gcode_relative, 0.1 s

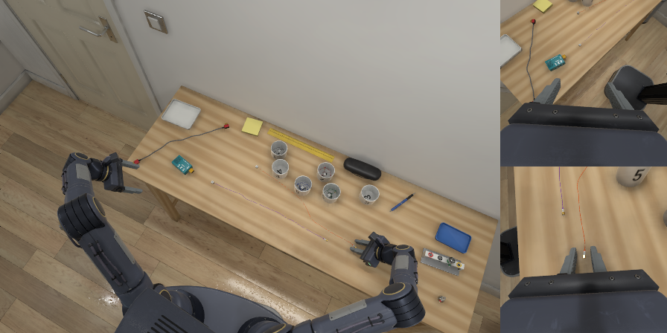R 494 -388 21, 21 59 -78, 94 -33 0, 26. L 451 439 242, 30 -53 -79, -87 -50 0, 88. Camera 60 -153 1502, 39 15 -91, 29 -96 -4

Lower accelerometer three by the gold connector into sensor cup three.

T1 G91 G1 X0.7 Y1.1 Z-1.1 A-0.3 B0.1 C0.0 S25.9
